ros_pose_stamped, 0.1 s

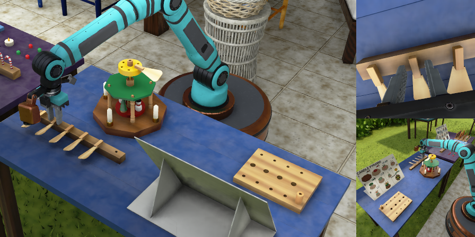R 924 -167 49, 0 0 -100, 3 100 0, 30. Camera 1942 958 1230, -67 -40 -62, -54 84 5
pose: {position: {x: 0.9237, y: -0.1667, z: 0.0488}, orientation: {x: 0.013, y: 1.000, z: -0.001, w: 0.000}}
gripper: {position: 0.0300}

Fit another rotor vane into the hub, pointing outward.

pose: {position: {x: 0.9232, y: -0.1672, z: 0.0433}, orientation: {x: 0.013, y: 1.000, z: -0.001, w: 0.001}}
gripper: {position: 0.0000}
